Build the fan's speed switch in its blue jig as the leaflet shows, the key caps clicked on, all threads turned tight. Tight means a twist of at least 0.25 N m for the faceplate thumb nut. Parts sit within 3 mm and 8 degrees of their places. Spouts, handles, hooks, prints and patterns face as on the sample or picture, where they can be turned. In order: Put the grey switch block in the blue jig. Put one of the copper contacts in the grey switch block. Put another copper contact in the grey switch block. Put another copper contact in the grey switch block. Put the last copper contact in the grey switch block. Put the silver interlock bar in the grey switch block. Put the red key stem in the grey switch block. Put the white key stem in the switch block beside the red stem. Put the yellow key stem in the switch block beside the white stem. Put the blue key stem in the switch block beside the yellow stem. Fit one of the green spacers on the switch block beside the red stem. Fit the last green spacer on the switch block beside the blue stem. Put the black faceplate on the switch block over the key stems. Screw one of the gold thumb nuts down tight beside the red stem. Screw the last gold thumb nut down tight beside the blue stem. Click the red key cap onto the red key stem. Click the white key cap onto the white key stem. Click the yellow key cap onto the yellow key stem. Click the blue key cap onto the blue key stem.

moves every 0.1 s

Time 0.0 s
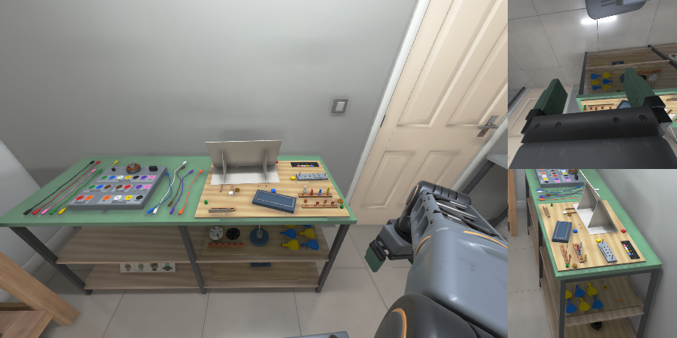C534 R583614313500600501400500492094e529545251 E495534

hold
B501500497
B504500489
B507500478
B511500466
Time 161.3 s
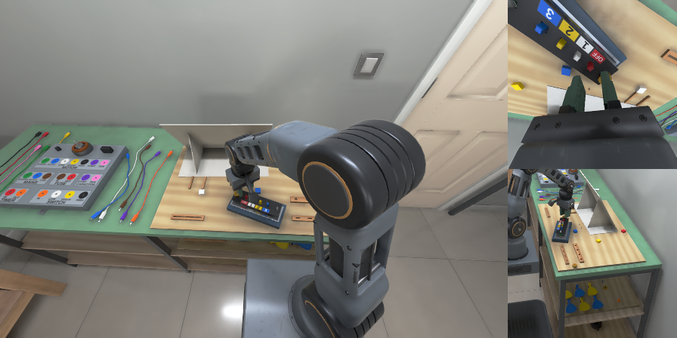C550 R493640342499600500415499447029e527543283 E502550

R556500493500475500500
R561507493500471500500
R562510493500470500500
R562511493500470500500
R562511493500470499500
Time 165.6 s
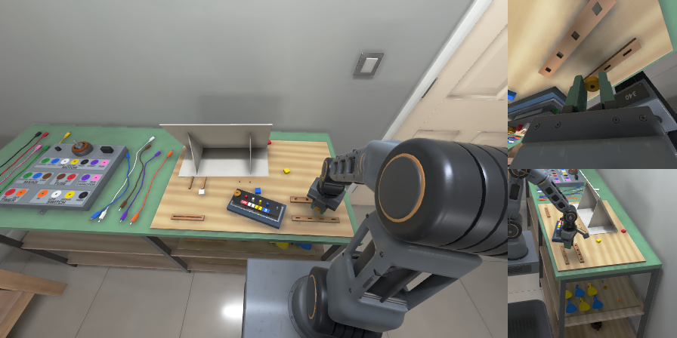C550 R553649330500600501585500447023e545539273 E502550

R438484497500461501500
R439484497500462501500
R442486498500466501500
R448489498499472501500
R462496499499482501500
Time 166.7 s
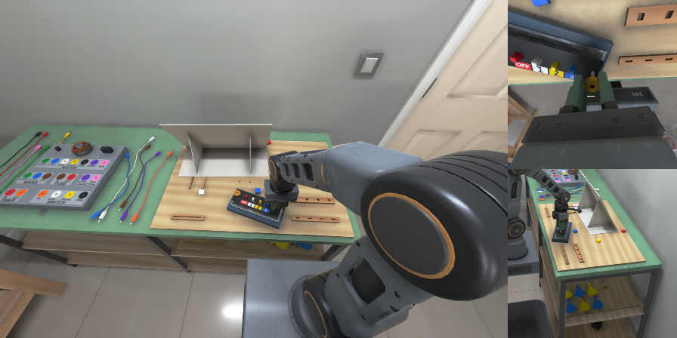C550 R519643329499600500600501508023e539538267 E502550

R500503500
R501505500499501500500
R501506500
R500506500
R500507499
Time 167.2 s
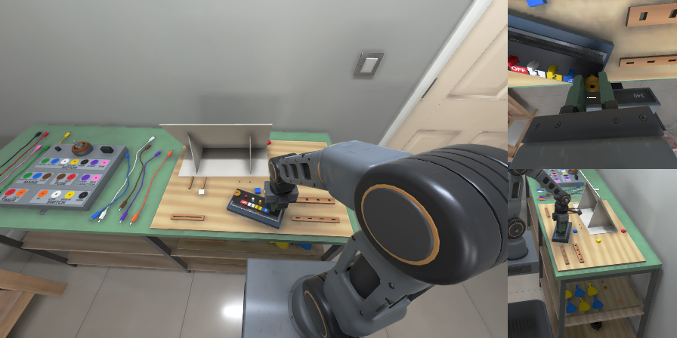C550 R519646329499600500600501507023e538539270 E502550

R500508500
R500505500
hold
hold
R500501500500525500500
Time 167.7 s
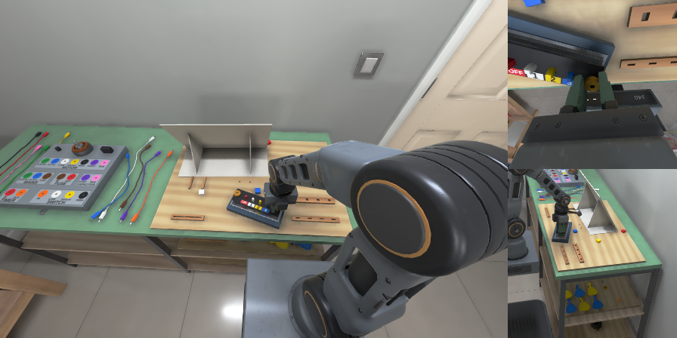C550 R519647329499600500600501504023e538539271 E502550

R500501500501550500500
R500500500501560499500
R500500500500561499500
R500500500500562500500
R500500500500562500500
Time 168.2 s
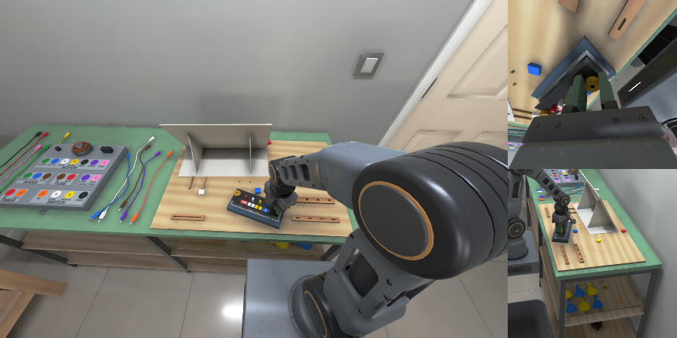C550 R519647329499600501549501413023e538539271 E502550

R500500500500561499500
R500500500499558499500
R500500500499545500500
R500500500500530500500
R500500500500522500500
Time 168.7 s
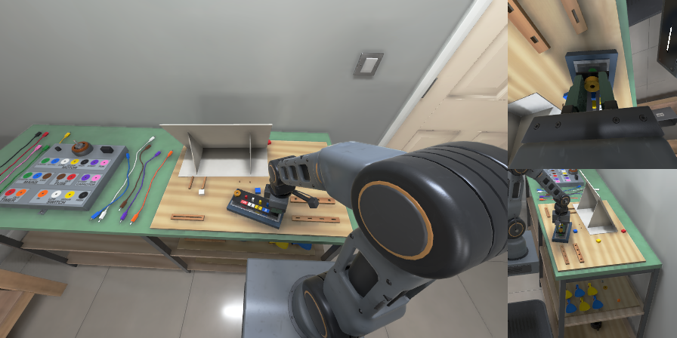C550 R519647329500600501471501404023e538539271 E502550

R500500500500520500500
R500500500499520500500
R500500500500523500500
R500500500500537500500
R500500500499551500500
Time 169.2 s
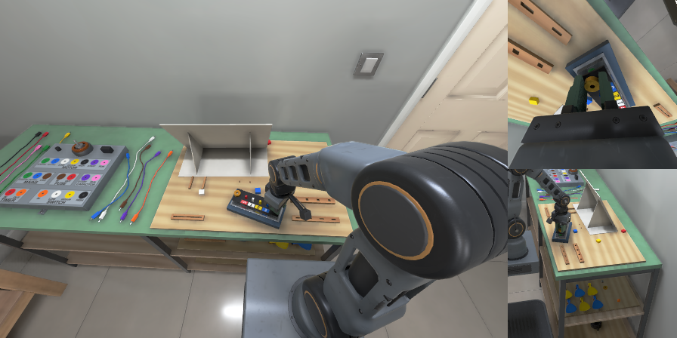C550 R519647329499600501427500432023e538539271 E502550

R500500500499559500500
R500500500500561500500
R500500500500561499500
R500500500499561500500
R500500500500562500500
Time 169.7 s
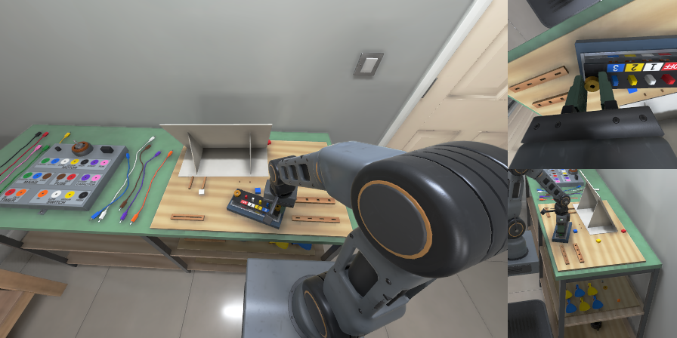C550 R519647329499600500406499535023e538539271 E502550

R500500500500561499500
R500500500500561500500
R500500500499561500500
R500500500499561499500
R500500500500562499500
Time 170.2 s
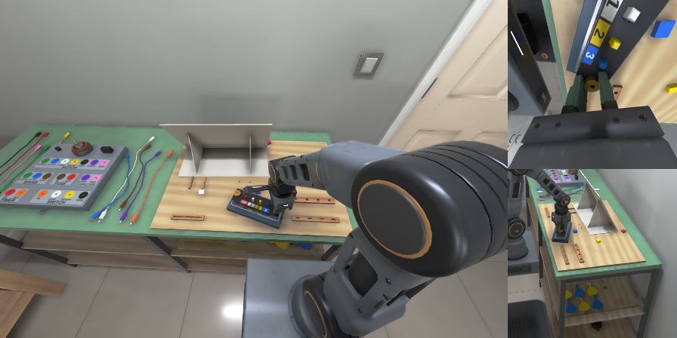C550 R519647329499600500490500599023e538539271 E502550

R500501500500561499500
R500500500500561500500
R500500500499562500500
R500501500500558500510
R500501500500537500506
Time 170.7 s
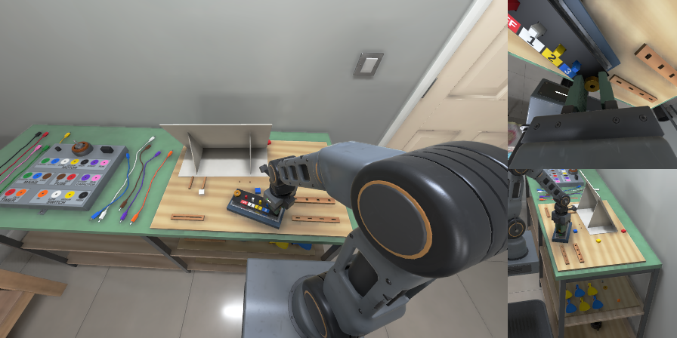C550 R519647329499600501582500558023e538539271 E502550

R500500500500514500500
hold
hold
hold
hold
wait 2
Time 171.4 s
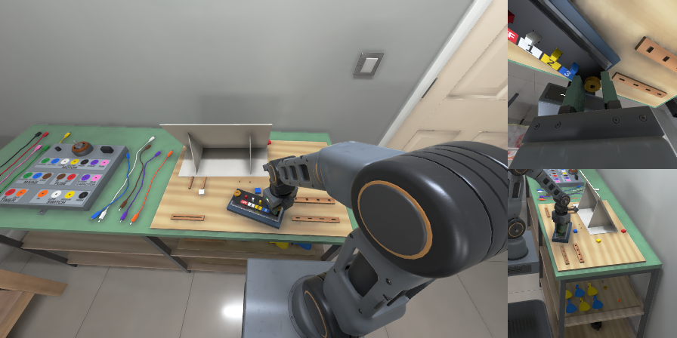C550 R519647329499600501585500553029e538539271 E502550

R500496500500475500500
R501493500500451500500
R501494500500440500500
R500498500500439500500
R500500500500438500500
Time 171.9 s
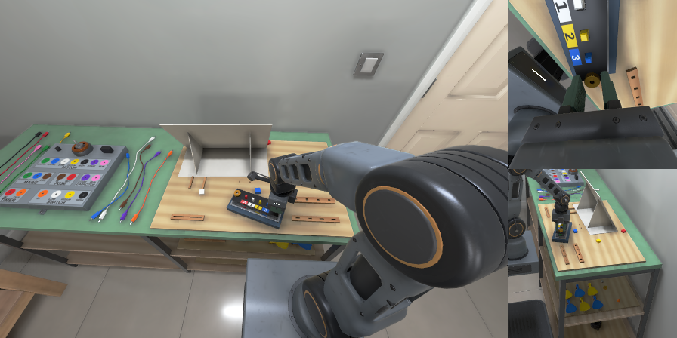C550 R520645329500600501522500598029e539538269 E502550

R500500500500439500500
R500500500500439501500
R500500500499438501500
R500500500500438500500
R500500500500439500500
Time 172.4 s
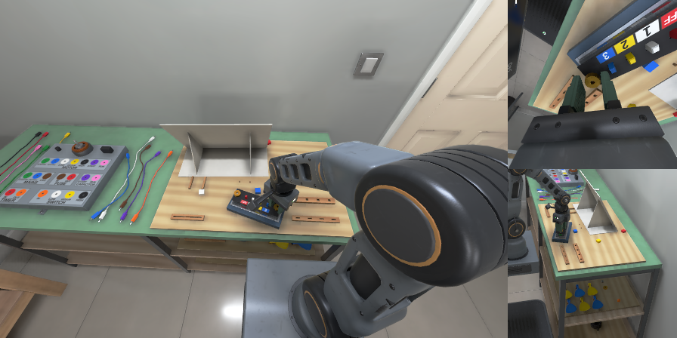C550 R520645329499600500422499562029e539539269 E502550

R500500499500439500500
R500500500500439500500
R500500500500438500500
R500500500500439501500
R500500500500439501500
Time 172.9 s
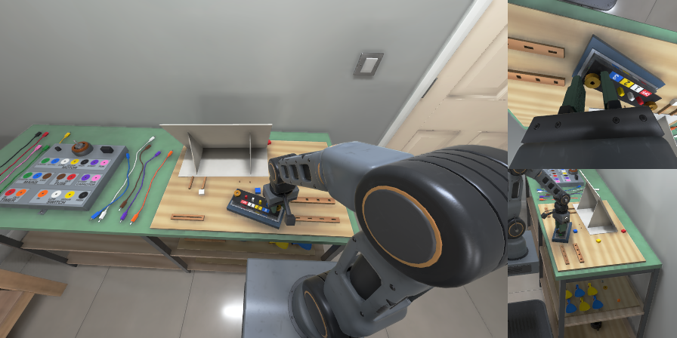C550 R519645329499600500410499457029e539539269 E502550

R500500500500439500500
R500500500500439500500
R500500500500438500500
R501500500500439500500
R500500500500439501500
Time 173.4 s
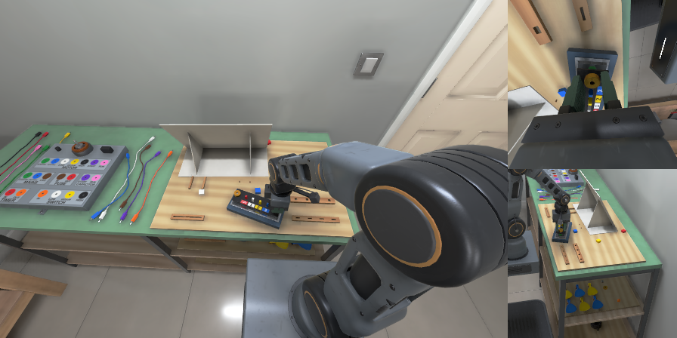C550 R520645329500600500499500400029e539539269 E502550

R500500500500439501500
R500500500500438500500
R500500500501439500500
R500500500500439501500
R501503500500439501500
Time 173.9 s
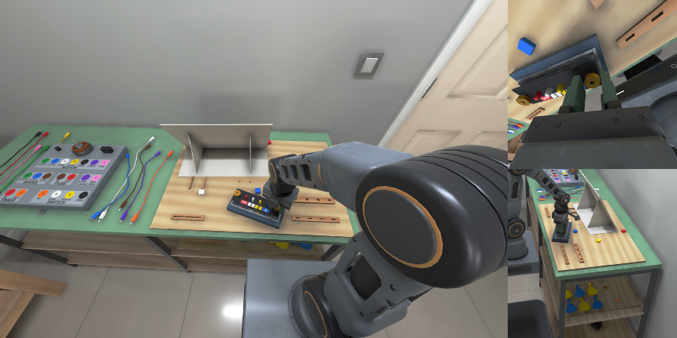C550 R519645329499600500589501455029e539539269 E502550

R500507500500443500472
R500506500500463500500
hold
hold
R500500500500500500500
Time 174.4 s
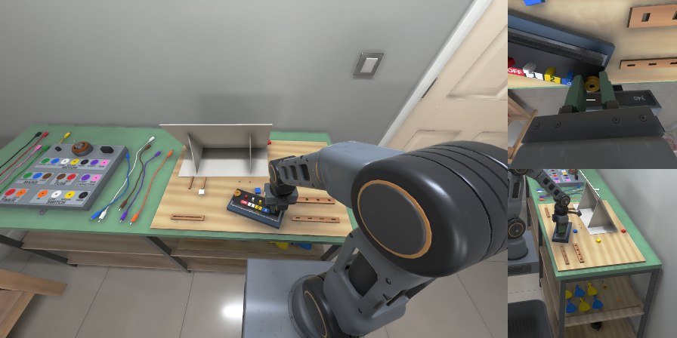C550 R520647329499600500600501508023e538539271 E502550

hold
hold
hold
R500500500500525500500
R500500500500550500500
R500500500500561499500
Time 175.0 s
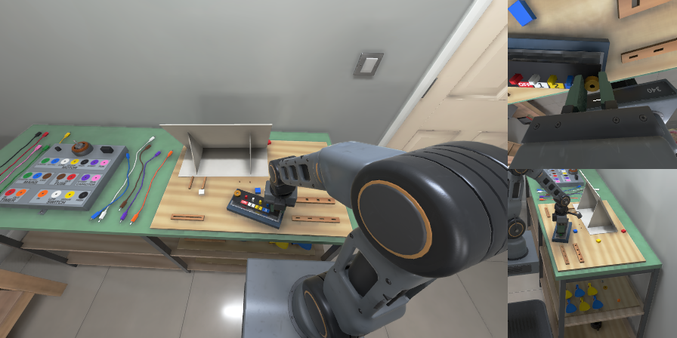C550 R520647329499600500596501473022e538539271 E502550

R500500500500561499500
R500501500500561499500
R500501500500561499500
R500501500500561499500
R500501500499561500500
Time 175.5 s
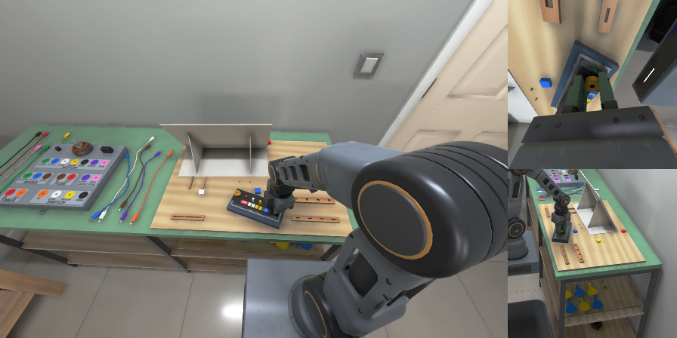C550 R519647329499600501519501402022e538539271 E502550

R500501500499562500500
R500501500499562500500
R500501499499561500500
R500501499499561500500
R500501499499562500500
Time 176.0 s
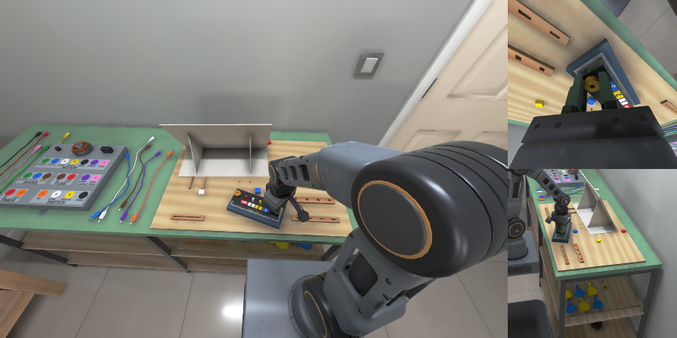C550 R519648329499600501420500439022e538539271 E502550

R500501499499562500500
R500501499499562500500
R500501499499561500500
R500501499499561500500
R500501499499561500500
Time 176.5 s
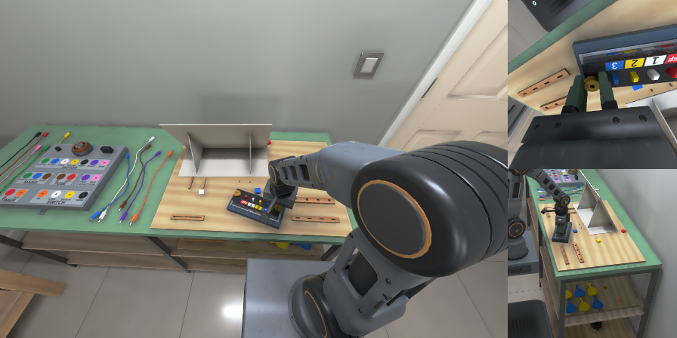C550 R520648329499600501411499545022e538539271 E502550

R500501499499562500500
R500501499499562500500
R500501499500561500500
R499501500500561500500
R499501500499561500500
